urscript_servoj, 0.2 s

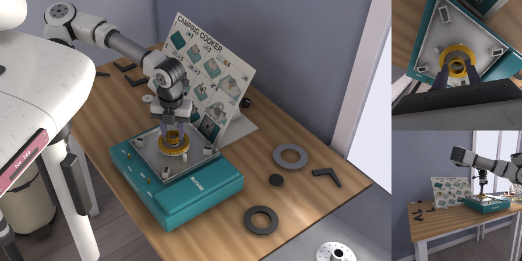R joints -28 106 86 133 76 82 64, 505 -223 137, 0 0 -100, 20 -98 0, 40. Torso joints 599. Base. Camera -363 -657 1089, 66 28 -70, 38 -93 -1
servoj([-0.4904, 1.8491, 1.4986, 2.3225, 1.3205, 1.4335, 1.1179])
rq_move(163)
set_torso([0.599])
set_base([0.000, 0.000, 0.0000])

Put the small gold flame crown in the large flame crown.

servoj([-0.4889, 1.8483, 1.5015, 2.3238, 1.3231, 1.4325, 1.1159])
rq_move(186)
set_base([0.000, 0.000, 0.0001])
